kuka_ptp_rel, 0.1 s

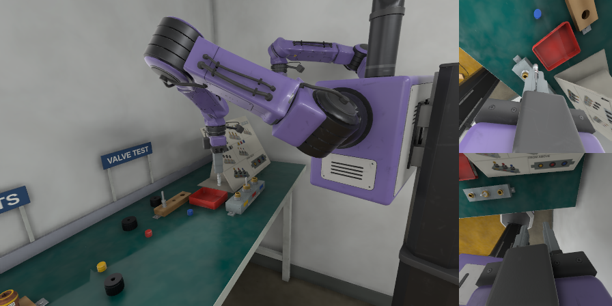R joints 138 43 66 100 -16 -117 67, 460 -180 347, 0 0 -100, 39 -92 0, 31. L joints 131 40 45 113 -45 -77 138, 461 177 150, 1 0 -100, 87 -50 1, 6. Torso joints 711. Base. Camera -122 651 419, 71 -65 -27, -68 -73 -5

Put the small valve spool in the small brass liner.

R: PTP_REL {A1 -0.03, A2 0.01, A3 0.00, A4 0.03, A5 -0.05, A6 0.04, A7 -0.01}
L: PTP_REL {A1 0.25, A2 -0.89, A3 0.24, A4 1.89, A5 -0.65, A6 1.21, A7 2.02}
L: GRIP(0.0)
